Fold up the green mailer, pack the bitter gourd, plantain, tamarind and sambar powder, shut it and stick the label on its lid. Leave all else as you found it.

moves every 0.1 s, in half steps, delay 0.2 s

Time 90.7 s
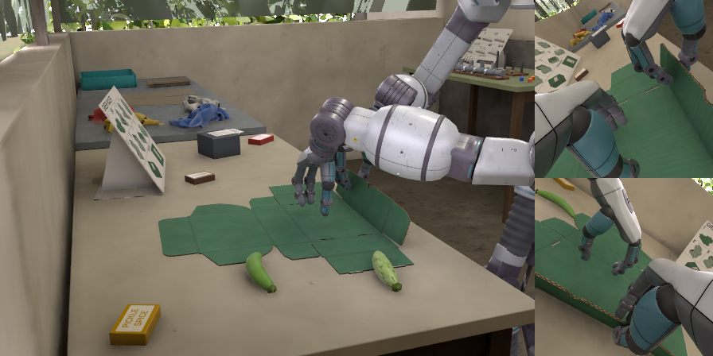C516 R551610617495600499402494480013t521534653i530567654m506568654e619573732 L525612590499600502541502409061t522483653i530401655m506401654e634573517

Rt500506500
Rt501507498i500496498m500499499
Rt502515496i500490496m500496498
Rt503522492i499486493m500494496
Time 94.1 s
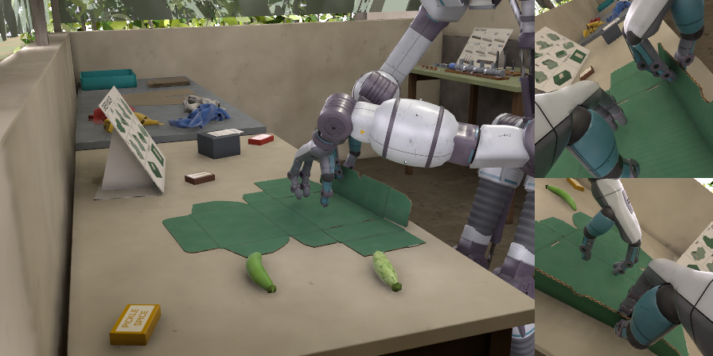C516 R547610639495600498407495464000t521543652i528561654m506563654e595573763 L525613607499600501555502417061t522483653i530401655m506401654e645573554

R500500500t501515495i501490495m500495497
Rt500505499i501496499m500498499
Rt500499500i500501500m500501500
hold
Ri499501500m500501500
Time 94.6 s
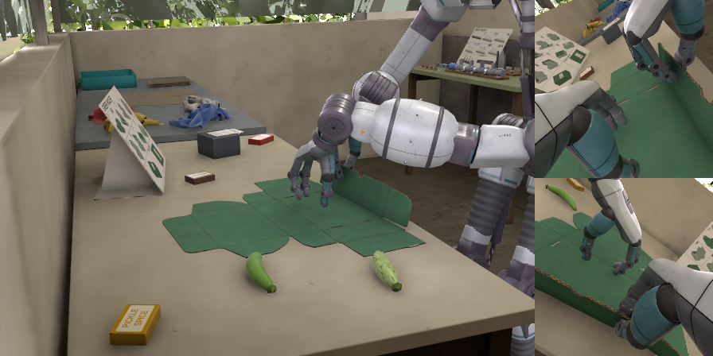C516 R547610639495600498407495464000t521543652i529561654m505563654e595573762 L525613607499600501555502417061t522483653i530401655m506401654e645574554

Rt500500499i499501500m500501500
Rt500498500i499503500m500503500
Rt500493500i500512501m500509500
Rt501489501i501517500m500512500
Rt501488501i502517501m500516501
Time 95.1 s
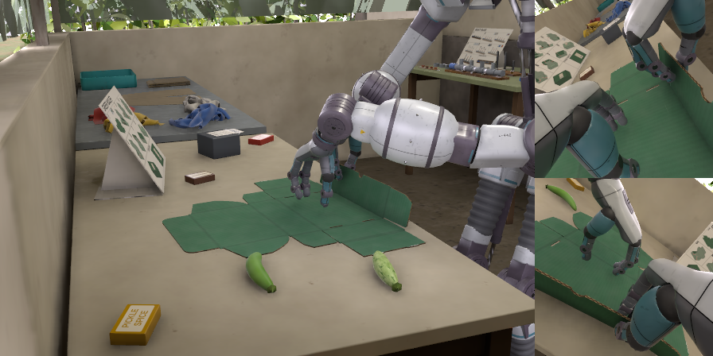C516 R547610639496600498407495464003t520540652i527564654m506565654e595573762 L525613607499600501555502417061t522483653i530401655m506401654e645574554

Ri502513500m500514501
Rt500496500
Rt500499500m500504500
Rt500501500
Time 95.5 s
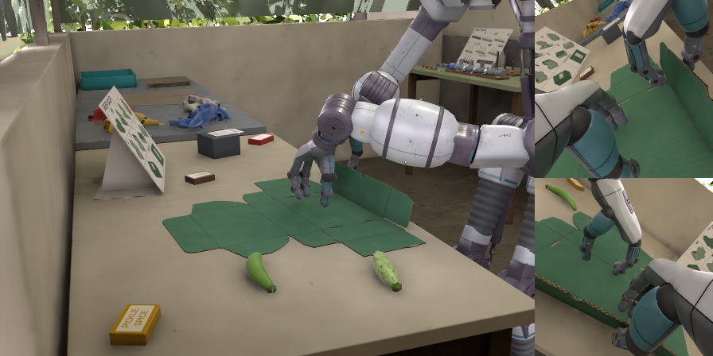C516 R547610639496600498407495464033t521528653i529582655m506581654e595573762 L525613607499600501555502417061t522483653i530401655m506401654e645573554

Rt500502500
Rt500503500
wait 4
R499458504500500502500 L500486500
R493420505497500505500 L500472500
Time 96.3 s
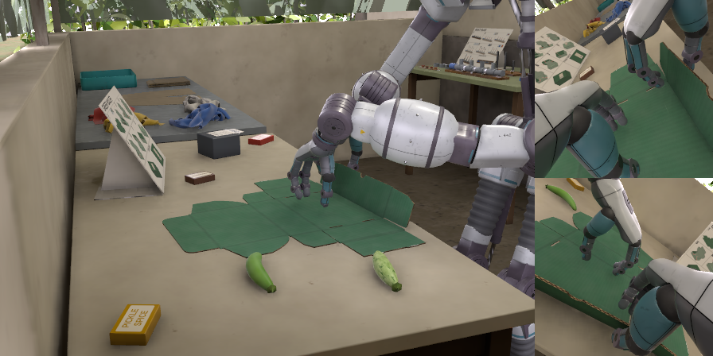C516 R547610639496600498407495464034t521530653i530585655m506585655e595573762 L525613607499600501555502417061t522483653i530401655m506401654e645573554

R470406502493498518500 L504470499
R446424496490496531500e477476517 L512484498
R420438489485496538500 L520494498498502502500
R403450484484496536500 L522498498497504505500
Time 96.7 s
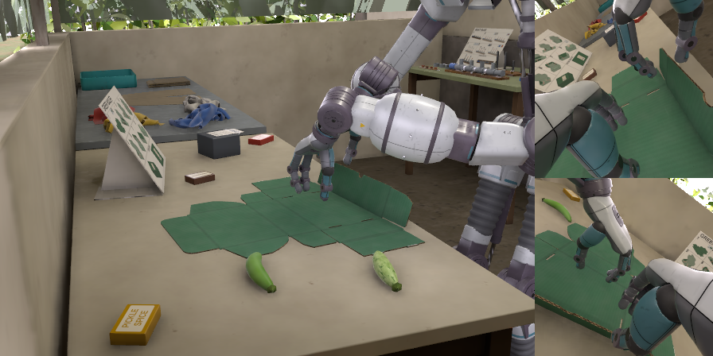C516 R544598639490599495407489464035t521530653i530585655m506585655e592571763 L525609607499600501555502417061t522483653i530401655m506401654e644573553

R392472478495496515500e458484484 L524502499498506509500
R383490473503498493500e431482456 L524500497496508511500
R376508467508502478500e418482434 L524502495496508511500
R375522465510502469500 L526506497496508509500
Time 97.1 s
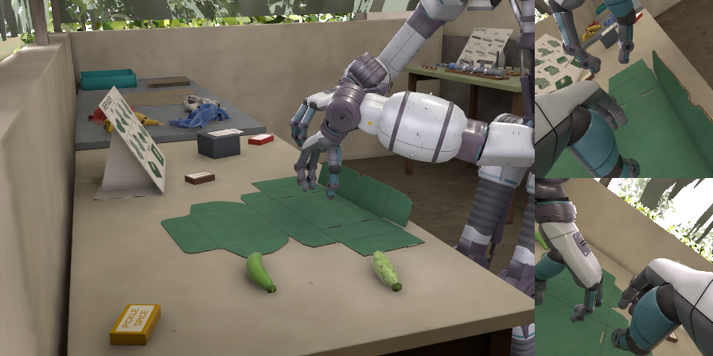C516 R525587636471595488413468463035t521530653i530585655m506585655e586567764 L530608607495600500553503415061t522483653i530401655m506401654e649574550

R377524462512502469500 L528510499496508511500
R377524464512502469500 L530514498496508511500
R377526464512502469500 L532516498496508511500
R375526465512500469500 L532514498496508511500
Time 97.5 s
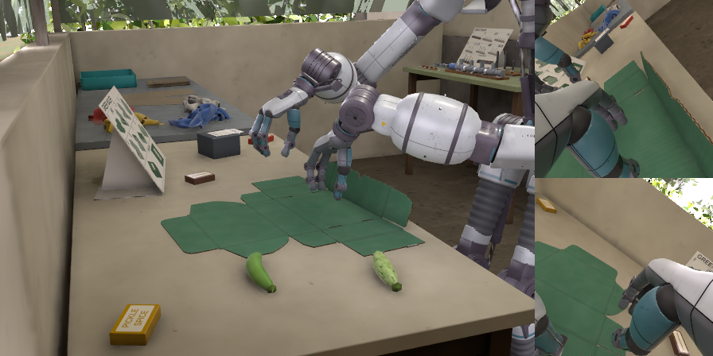C516 R500591629489599495408488462035t521530653i530585655m506585655e569564748 L535609606487599497548504412061t522483653i530401655m506401654e656575548

R377528464512500469500 L532516496496508511500
R379530464512502469500 L532518496496508509500
R392532468511502473500 L524518497497506507500
R409536471510502478500 L516518499499504504500
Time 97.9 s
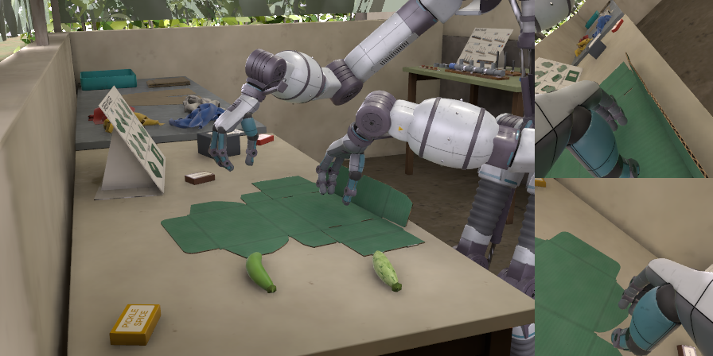C516 R476597623513599505408513463035t521530653i530585655m506585655e554558725 L541612606479598495543504410061t522483653i530401655m506401654e664576545

R426538475510502480500 L510516500498502502500
R447534480507500484500 L506512499
R462530485506500491500 L502506500
R469530490505500493500 L502504500
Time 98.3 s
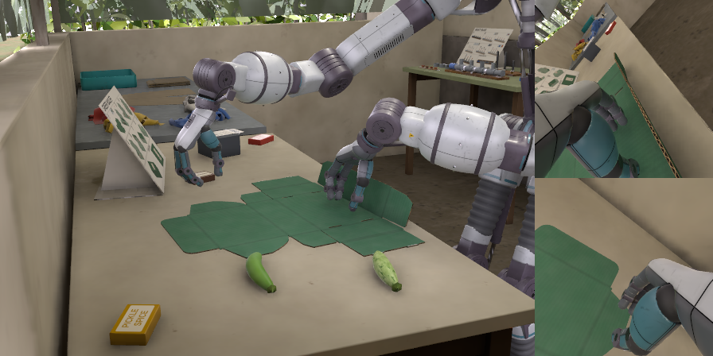C516 R457604617532594512413534466035t521530653i530585655m506585655e544547700 L545616605475597494540504408061t522483653i530401655m506401654e670577544

R469528490505500493500 L500504502
R469528488504500491500 L500504500
R475530486504500491500 L500506500
R488526492 L500510498
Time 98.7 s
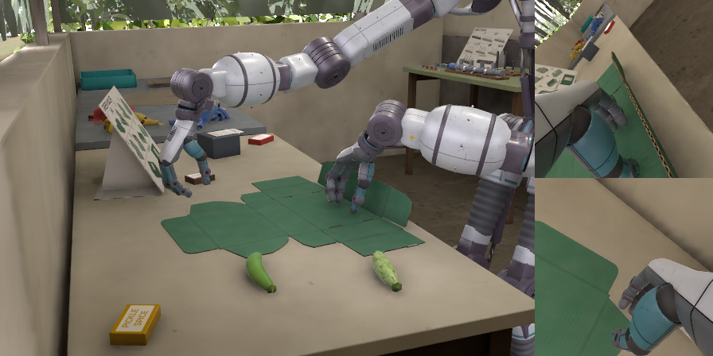C516 R450609615540590515416543467035t521530653i530585655m506585655e540538684 L545617605475597493540504408061t522483653i530401655m506401654e670577544

R500526498 L500512500
R503528506 L502518502
R501524504 L500520502
R498520500 L498520498
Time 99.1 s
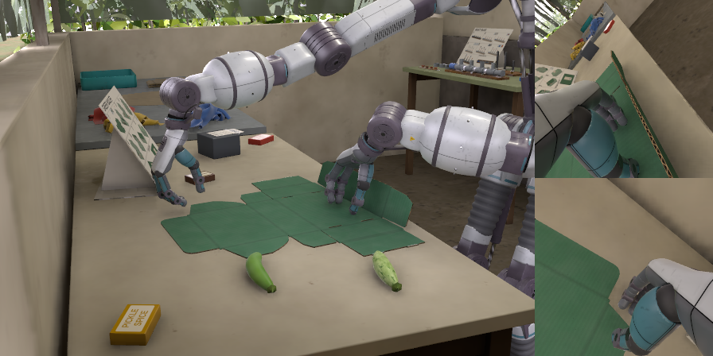C516 R447614613544588517418547468035t521530653i530585655m506585655e539529671 L545617605475597493540504408061t521482653i530401655m506401654e670577545

R499520496 Lt502500501
R498512498 L499520496i501498500
Lt502499501
hold
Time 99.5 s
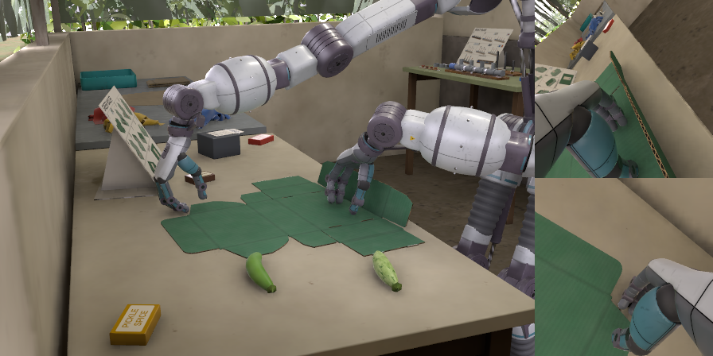C516 R448619613544588517418547468034t521530653i530584654m506585654e540529670 L545618606475597493540503408062t520484653i529402654m506401654e670577545

Lt503500500
R498504500i500502501 L498520498t503500501
R500504510i500503501 L501520504t504500501 B502500502
R502504522502502500500 L502520512504504501500i502498501 B505500506
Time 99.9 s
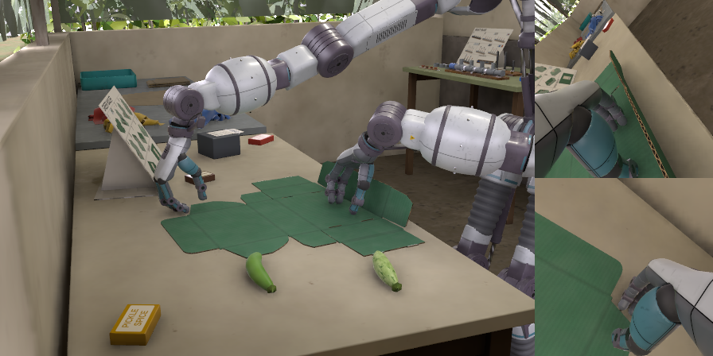C516 R448619613543589516418546468033t521530653i530584654m506585654e540530670 L545618606475597492540503408061t520483653i529401654m506401654e670577545

R502506534502504498500 L504520520504506501500 B507500509
R506506540502506498500i500503501 L504520522504506499500t505500500 B508499511
R506504542i501504501 L506522523504506499500t505500500 B509499511
R507504537500504498500i501505501 L506522521 B509499510
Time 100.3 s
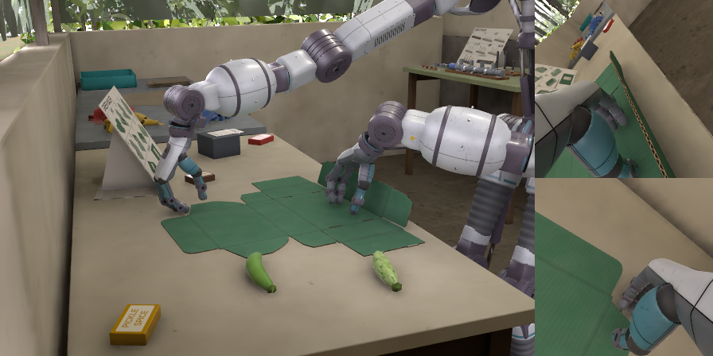C516 R448619613543589517417546468033t521530653i529583654m506585654e538534674 L545617606475596492540503408062t520483654i530401655m506401654e670578545

R503504526i501506501e499514539 L505522515502504500500i500499500 B506500508
R500504512e498504521 L501522506 B503500504
Ri500507501e499498506 Lt505500500i499499500
Ri500507501
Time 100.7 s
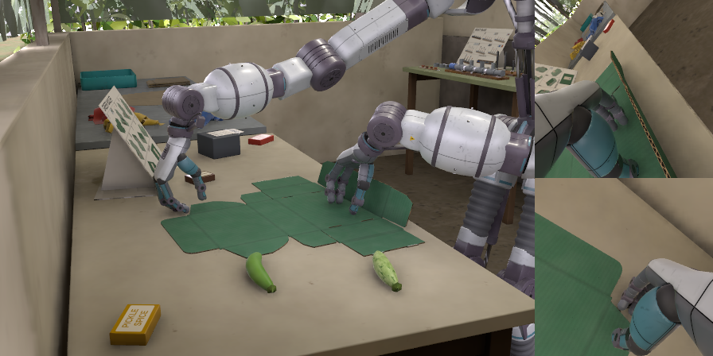C516 R448619613543589517417546468033t521530653i530583654m506584654e535540680 L545617605475597493540503408062t521483653i531400655m506401654e670578545

hold
Ri500506501 Lt505501501i499500500
Ri500506501
hold
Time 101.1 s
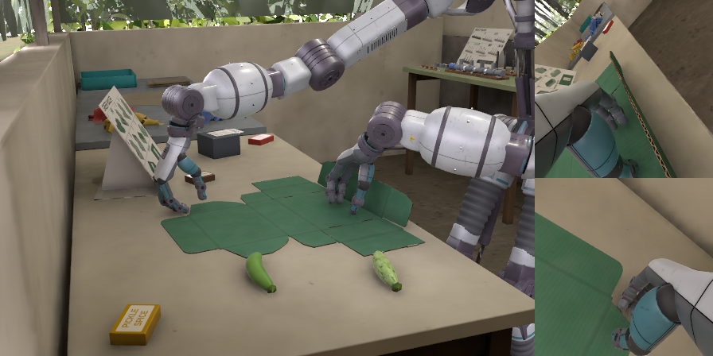C516 R448619613543589517418546467034t521530653i530585654m506585654e535540680 L545618605475597493539504408062t521483653i530400655m506401654e670578544

Li500501500
Lt506501501
hold
Ri500507501
R500506500 L498506498500500500500
R506510501i499507501 L498514498t506502500
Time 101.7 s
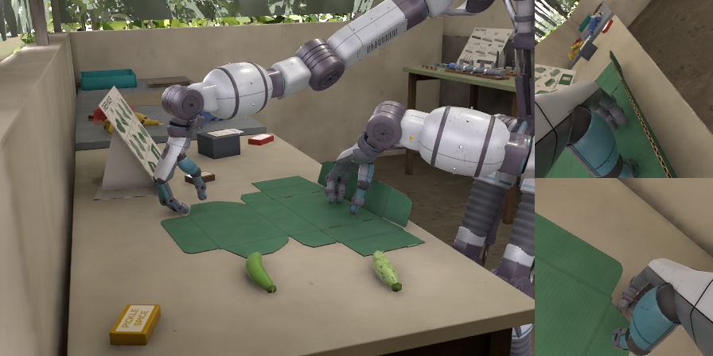C516 R448618613544588517418547467034t521530653i530585655m506585654e535540680 L545618605475597492539503408062t521483653i530400655m506401654e669578544

R513514506 L498526498t505502500
R525514512 L500536500t502501500
R529516515 L500544498
R520518510i501503501 L500544498t502500501
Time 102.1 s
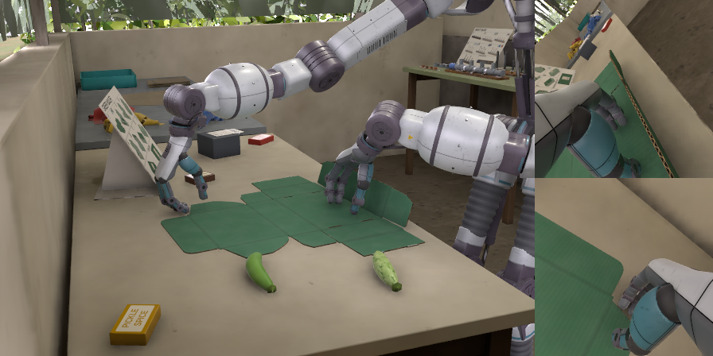C516 R449618613543589516417546467035t521530653i529587655m506585654e535541682 L545617605475596491539502408063t524484653i530401654m506401654e669578545

Ri501497500 L499544496t502499501i501500501
Ri501493500
R507524503i500491500 Li502499501
R507520505i500490499
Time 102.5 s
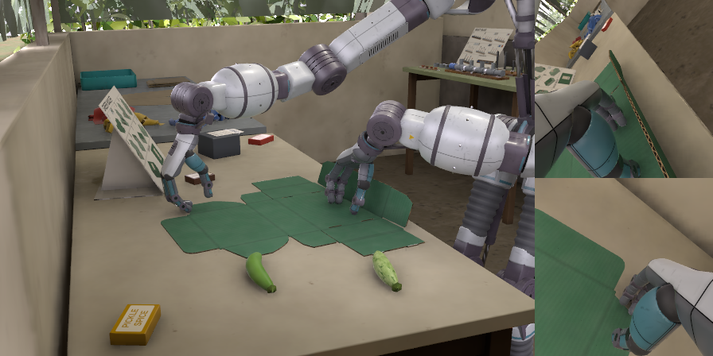C516 R452617614541590515416544467039t521530653i530594655m506585654e537545688 L545618606475596491540502408063t522485653i528402654m506401654e669578545

R509514504i500489499 Lt503498500i503498501
R509504504i500487498 Lt503497500
R509494504i500485498
R509482504i500482497 Li503497501
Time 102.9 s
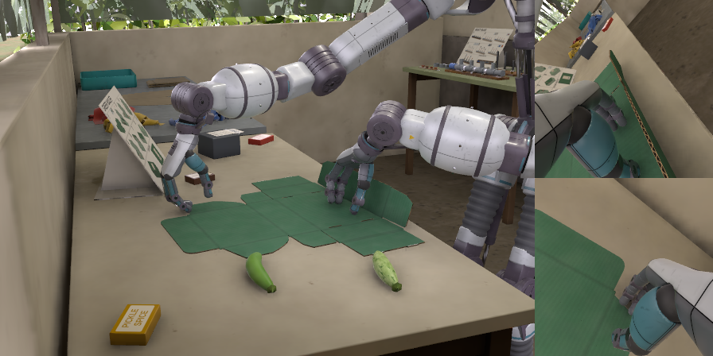C516 R452617615541590515416544467039t521530653i530595656m506585654e537545688 L545618606475596491540502408063t522485653i528402654m506401654e669579545

R509470502i500478497 Lt502496501i503497501
R511462502i500476496 Li503497501
R515460503i500474495 Lt501495501
R519460504i501473494 Li502497501
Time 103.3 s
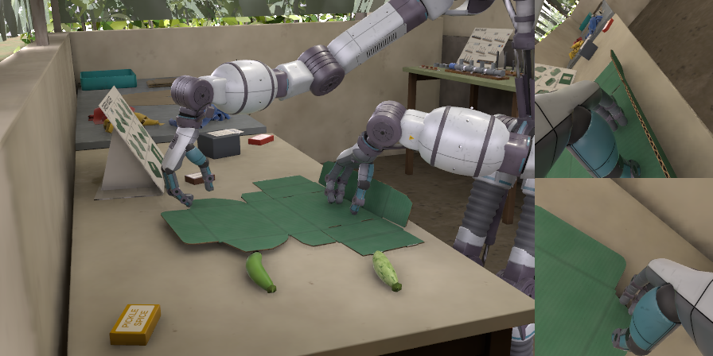C516 R453612616542590516416545468040t521530653i529596656m506585654e536545691 L545617606475597492540503408063t523485653i530402655m506401654e669579545

R523462506i501471493
R528464507i501470493 Lt500495500
R534464508i500469492 Li502496500
R525468505i500471492 Lt499495500
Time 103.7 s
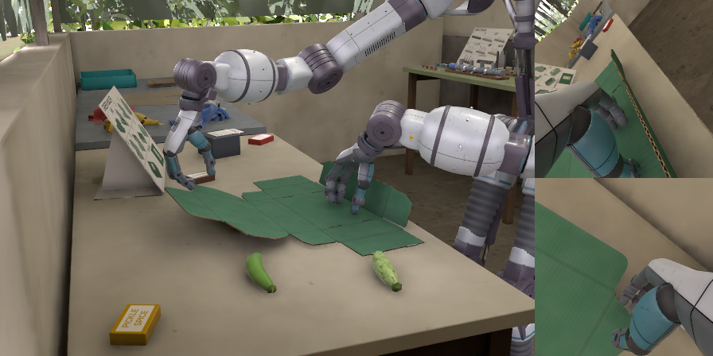C516 R454601617541590515416544468038t521530653i530593656m506585654e536545695 L545617606475597492540502408063t523485654i530402655m506401654e669578545

R498480492i500474492 Lt499494500
R470502479i501483495 Li501497501
R447534467i501496499
R439564471i500515505 Li502497501
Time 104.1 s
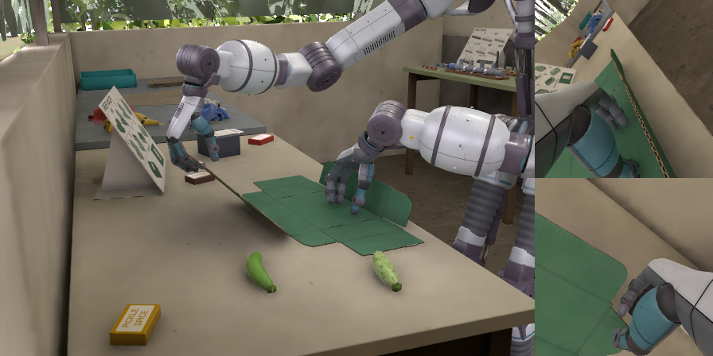C516 R456594617542589516417545468024t521530653i529565648m506585654e535544698 L545618606475597491541502409062t522484653i530401654m506401654e669578545

R451592477i500521506
R464596484i500519505 Lt499495500
R480584492
R491564498i500504501
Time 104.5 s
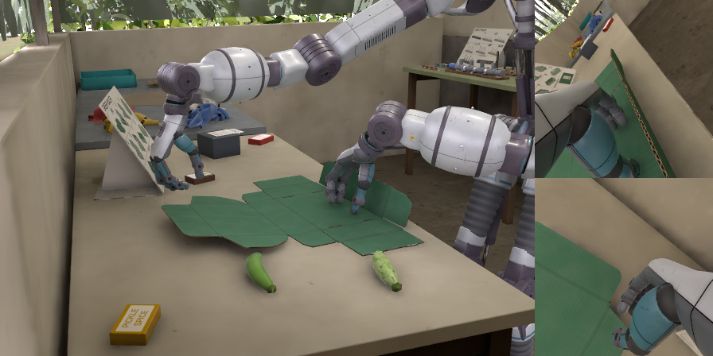C516 R446607612545588517418548468031t521531653i530578653m506585654e533537682 L545618605475597492540503409062t522483653i530400655m506401654e669579545

R496538501
hold
hold
hold
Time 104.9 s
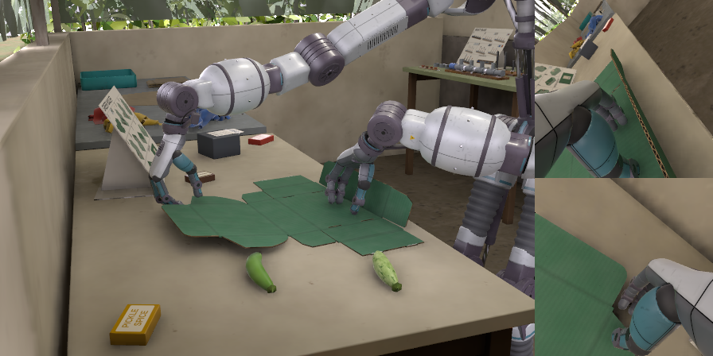C516 R445616612544588517418547467034t521530653i530585654m506585654e534536675 L545618605475597492540503409062t522483653i530400655m506401654e669579545

R496510499 Lt498495500i501498501
hold
R493510497
R491514498
R491514498
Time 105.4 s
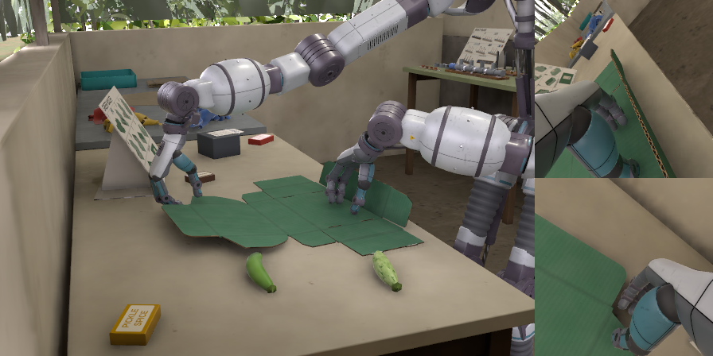C516 R445616612544588517418547467034t521530653i530585654m506585654e534537675 L545618605475597492540503409062t522483653i530401655m506401654e669579545

hold
hold
R496510499
Lt498495500
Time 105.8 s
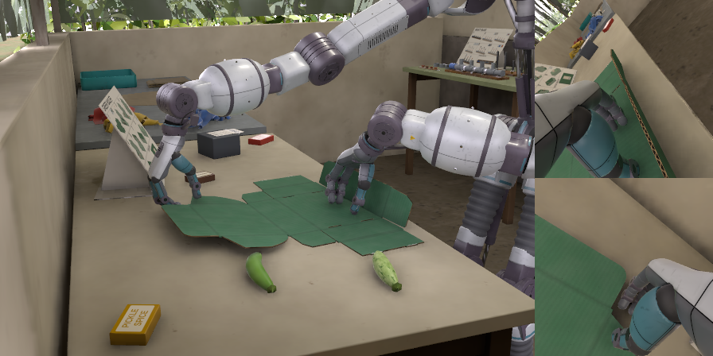C516 R445617611544588517418547467034t521530653i530585654m506585654e534536674 L545617605475597492540503408062t522483653i530401655m506401654e669579545

R503510504
R522510518e507538560 Li502498500
R540510529e513554587
R546498530500496498500
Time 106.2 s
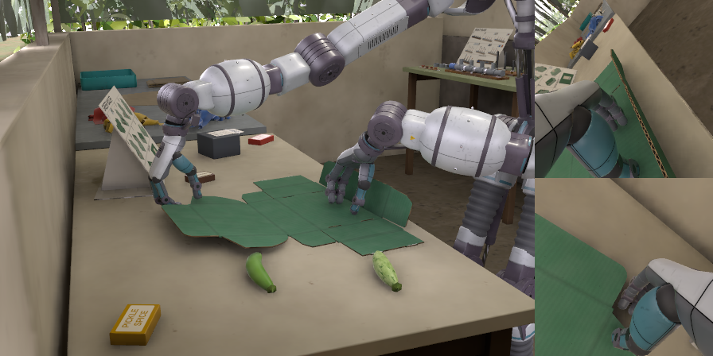C516 R446617612543588517418547468034t521530653i530585654m506585654e534536675 L545618605475597492540503409062t522483653i530401655m506401654e669579545

R541480521500494498500 Li502499501
R533464514
R531454512
R531444514 Lt497494500
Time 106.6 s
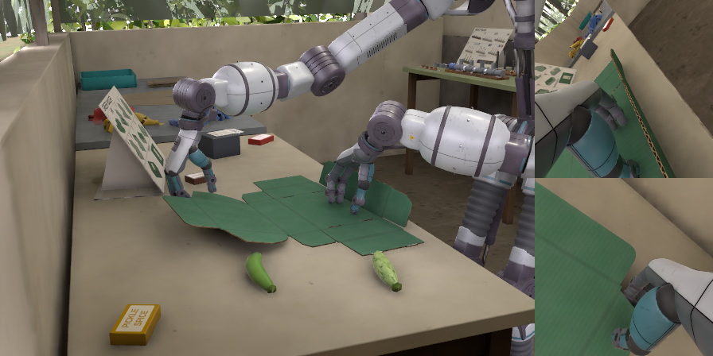C516 R455614618542589518418546465034t521530653i530586655m506585654e537546692 L545618606475597492540502409062t522484653i530401654m506401654e669579545

R536436516
R540424519i499499500
R549420523500498502500
R563424529494498513500
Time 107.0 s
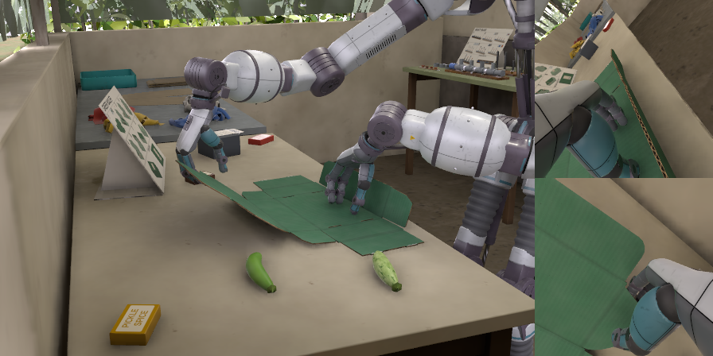C516 R463600621542589518418546465035t521530653i530586655m506585654e538548702 L545618606475597492541503409062t522484653i530401655m506401654e669579545

R576432534488500525500i500498500 Lt497494500
R587446540484500534500i500497500e547524631
R596458543481500540500
R600474546480500543500i500496499
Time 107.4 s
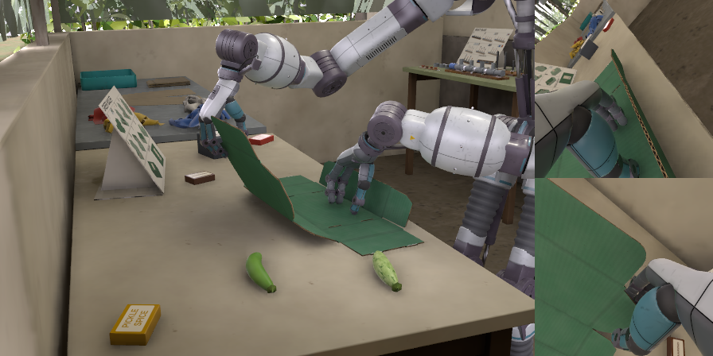C516 R477584627529595513413531463036t521530653i529587655m506586655e542551720 L545618606475597492541503409062t521484653i530401655m506401654e669579545

R605490547480500545500m500499500e572494651
R607506549480500547500e557452660
R580512538478498535500t500498500i501500499m500502500e537426642 Lt497494500
R500520510475488497500t500494500i501504500m500506500e505432580
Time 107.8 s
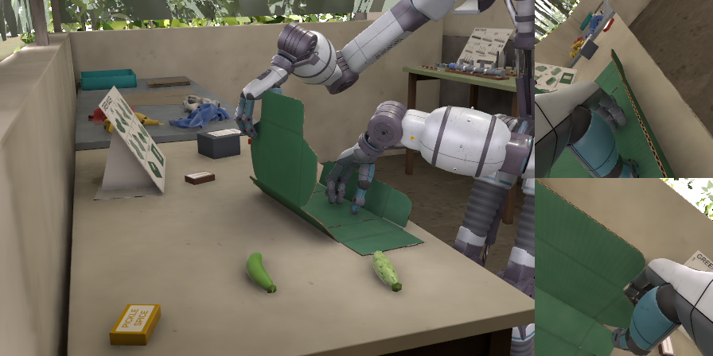C516 R497578636495600499408495461034t521530653i529586655m506585655e555554749 L545618606475597492541503409062t521483653i530401655m506401654e670579545

R413522484472480462500t500491500i501509500m500510500e475452517 Lt499494500
R374532469475486442500t500489500i500513500m500511500e463500458
R378544468481498432500t500491500i500513500m500509500e460530416 Li503498500
R392554466486504429500i499509499 Lt500495500
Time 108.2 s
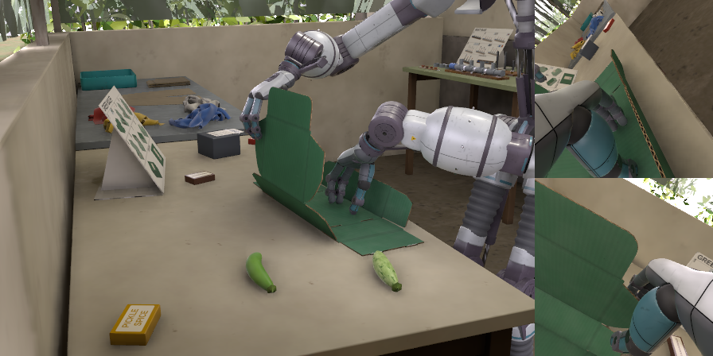C516 R495581636501598482411492455048t521524653i531593655m506592655e558541767 L545618606475596492541503409061t519483653i529401655m506401654e670579545

R407562469488508429500 Lt500495500
R424576474487512431500 Lt500495500i502498501
R441590479485518434500i500499500 Lt501495500
R473592485478522449500i500498501
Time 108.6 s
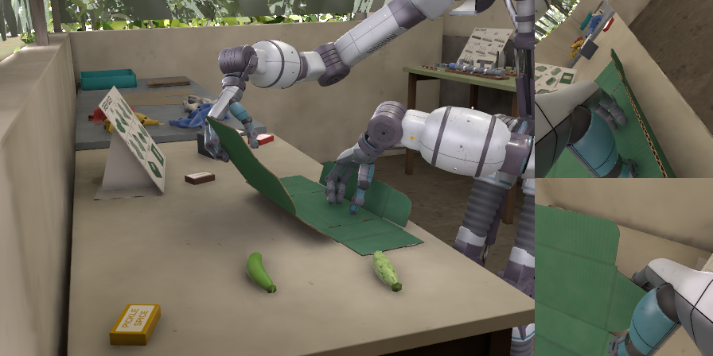C516 R477591630547584472416533457065t521517653i530604654m506599655e548547747 L545618606475596492541503409061t520483653i530401654m506401654e670579545

R504588491471524465500i500497501
R526576499472522479500i500497501
R528558499475520484500i500497500
R516534499484514493500 Lt501496500
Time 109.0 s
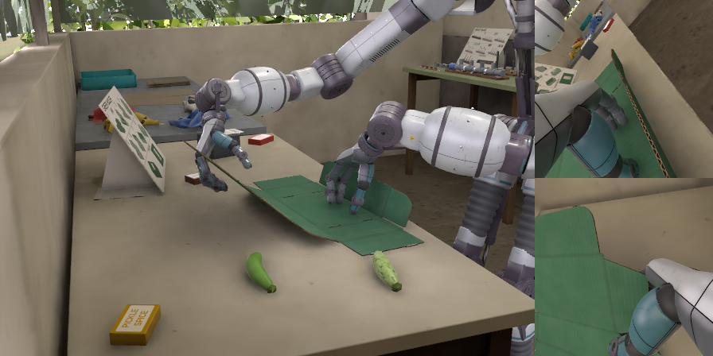C516 R476607626566557451425553460064t521516653i530602655m506599655e548555732 L545618605475597492540503408061t521483653i530400654m506401654e669579545

Ri500498500
R495506497498502500500i500499500 Li501498501
hold
R500508500 Lt502496501
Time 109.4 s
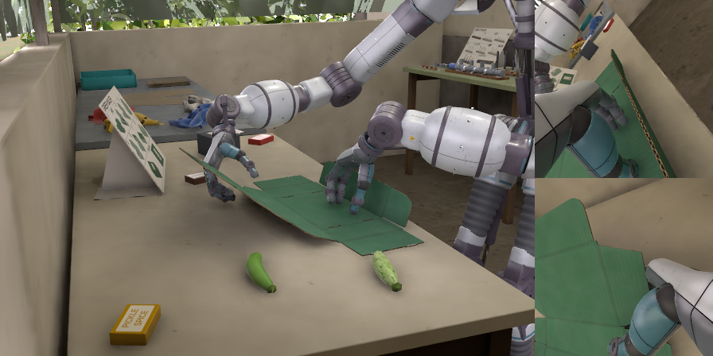C516 R479611626564549441424553461063t521516653i530600655m506599655e556562735 L545618605475596492540503408061t521483653i530401654m506401654e670579545

R511510502
R523516504500502498500
R533522504
R534518506500502500500
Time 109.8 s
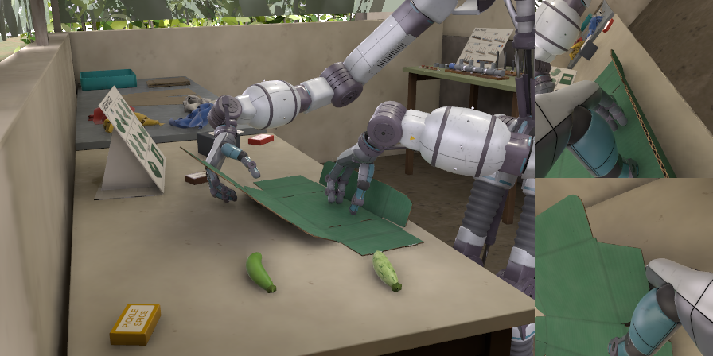C516 R481612626564549441424553461062t521516653i530599655m506599655e557562736 L545617606475596492540503408061t521483654i530401655m506401654e669578545

R530496507497502507500
R528476509494502513500
R533468512482502524500 Lt503496500
R540472517472502536500
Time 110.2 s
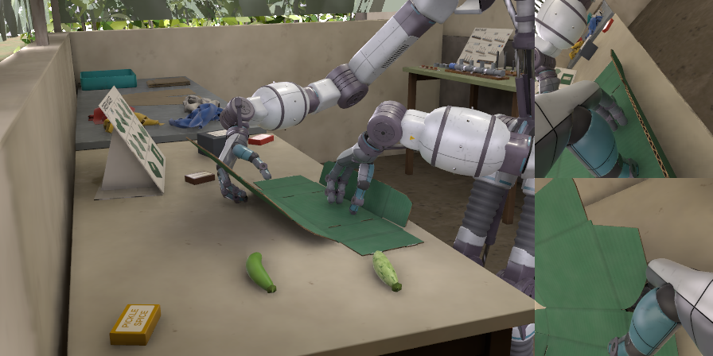C516 R488612628562550439422550462062t521516653i530599655m506599655e562564742 L545617606475596492540503408061t521483654i530401655m506401654e669578545

R547484522465502543500
R549488521465502543500e602534554
R549494523470502534500e597534540 Lt503497500
R549496523474500523500i500497500e589530528
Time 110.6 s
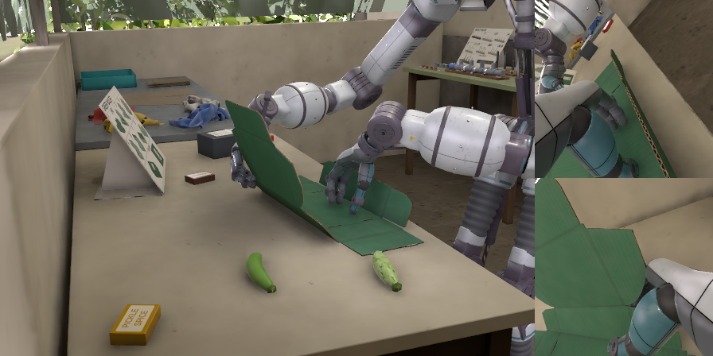C516 R497606631547552429412519456063t521516653i530601655m506599655e576568755 L545618606475596492540503408061t521483653i530401655m506401654e669578545

R551504523481500516500i501496500
R551506523486500513500i500495500
R551514523490500510500i500494500m500498500 Lt503497500
R547520522493498507500
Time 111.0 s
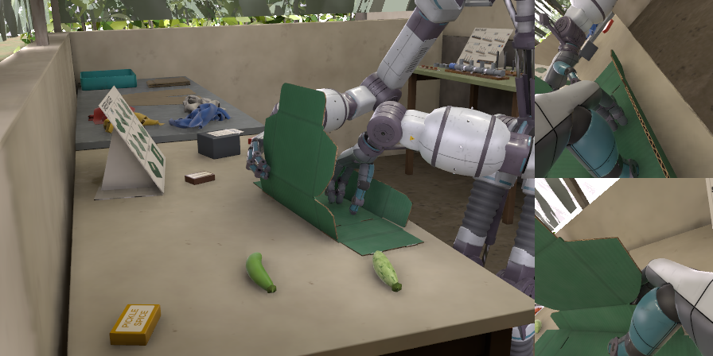C516 R507604636537548421410496456065t521516653i530602655m506601655e594573763 L545618606475596493540503408062t521483653i530401655m506401654e669578545

R544528518497498505500m500496499
R539532515496498503500m500495499 Lt504497500i501497500
R537540513m500493499
R535546512498498500500i500499500
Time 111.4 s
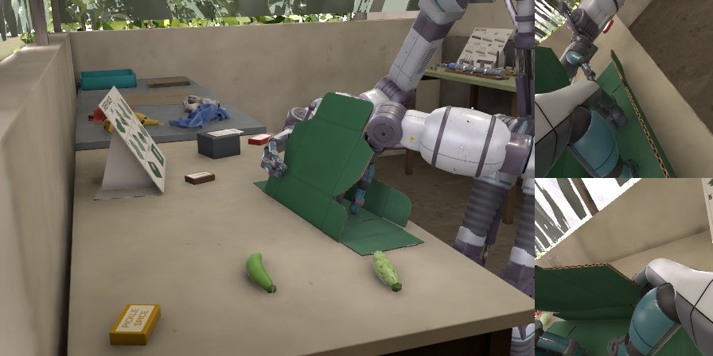C516 R517606640534547419411488456064t521516653i530598655m506604655e607576766 L545618606475596493539503408062t521483653i530401655m506401654e669578545

R531552512498500502500i500501500m499491499 Lt504497501
R526556509i500502500m499489499
R519552504502498498500m498485499
R510540500m497480499 Li501498501
